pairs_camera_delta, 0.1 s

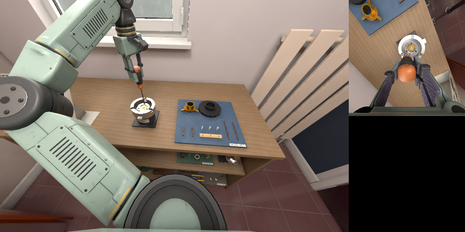R -162 -180 506, 0 67 74, -57 61 -55, 31. Base. Camera 520, 0 -67 -74

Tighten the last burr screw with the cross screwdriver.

position x=+0 y=+1 z=+2 rotation rx=+0.0 ry=+20.4 rz=+22.7 grip=-9
